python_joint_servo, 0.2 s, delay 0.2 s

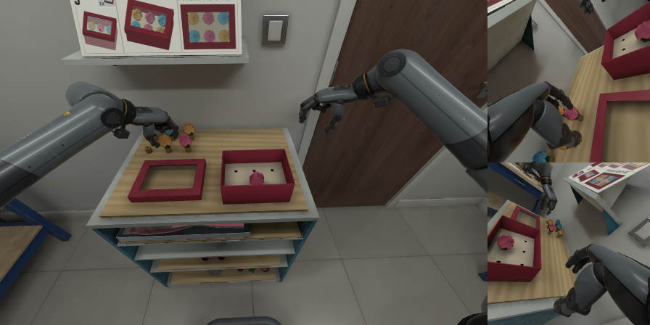R joints 45 68 -23 98 102 -70 -26, 620 -244 200, 9 15 -99, 53 83 17, 66, tips 17 5 123, 27 88 125, 6 88 125, -13 40 66. L joints 39 70 -29 110 78 -58 -7, 626 239 148, 19 1 -98, -69 71 -12, 29, tips 17 -15 124, 26 -77 125, 6 -44 75, -13 -40 66. Torso joints 565. Base. Head -2 45. Camera 132 -3 522, 71 -2 -71, -3 -100 0
right.servo_j([0.792, 1.192, -0.395, 1.710, 1.778, -1.219, -0.452])
right.gripper.move(0.066)
right.move_thumb(0.017, 0.005, 0.123)
right.move_index(0.027, 0.088, 0.125)
right.move_middle(0.006, 0.088, 0.125)
right.move_ring(-0.013, 0.040, 0.066)
left.servo_j([0.673, 1.227, -0.499, 1.928, 1.353, -1.009, -0.115])
left.gripper.move(0.029)
left.move_thumb(0.017, -0.015, 0.124)
left.move_index(0.026, -0.077, 0.125)
left.move_middle(0.006, -0.044, 0.075)
left.move_ring(-0.013, -0.040, 0.066)
torso.move(0.565)
base.move(0.000, 0.000, 0.000)
head.move(-0.034, 0.785)

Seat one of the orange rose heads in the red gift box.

right.servo_j([0.793, 1.192, -0.395, 1.708, 1.779, -1.220, -0.452])
right.gripper.move(0.065)
right.move_thumb(0.017, 0.006, 0.123)
right.move_index(0.027, 0.087, 0.124)
right.move_middle(0.006, 0.087, 0.125)
left.servo_j([0.794, 1.104, -0.560, 1.574, 1.435, -1.030, -0.319])
left.move_index(0.026, -0.076, 0.125)
left.move_middle(0.006, -0.043, 0.075)
